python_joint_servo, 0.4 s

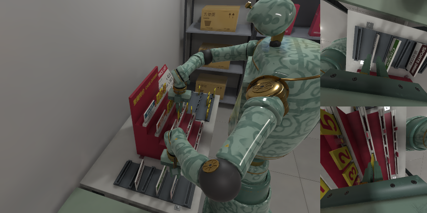R joints 80 9 -86 95 113 -113 27, 410 20 190, 0 0 -100, -100 -9 0, 5. L joints 68 77 -96 126 87 -80 -8, 312 344 97, 0 0 -100, 100 8 0, 16. Torso joints 378. Base. Camera 138 834 824, 35 -74 -58, -91 -40 -3
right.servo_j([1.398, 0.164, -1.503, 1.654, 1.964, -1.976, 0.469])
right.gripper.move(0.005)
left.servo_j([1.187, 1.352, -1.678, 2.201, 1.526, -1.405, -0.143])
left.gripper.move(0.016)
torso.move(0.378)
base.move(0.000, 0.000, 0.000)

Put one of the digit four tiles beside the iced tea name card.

right.servo_j([1.358, 0.162, -1.513, 1.641, 1.908, -1.951, 0.447])
right.gripper.move(0.000)
